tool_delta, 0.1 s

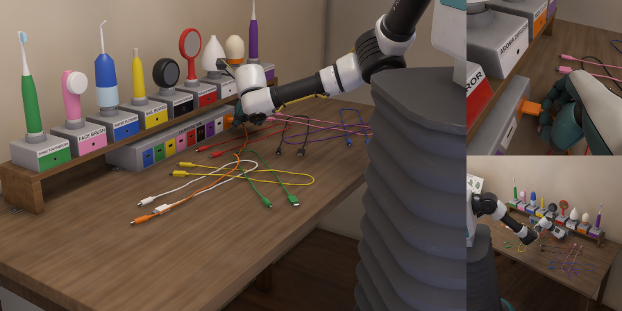R 9 513 1487, -41 87 29, 58 0 81, 0, tips 16 37 105, 19 51 106, 6 45 63, -10 43 56, -22 42 51. Base. Camera 533, 0 38 93, 100 1 0

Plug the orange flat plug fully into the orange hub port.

R500500500500500500500t502497501i499509501m500499507r500498507l500498506 B500500500
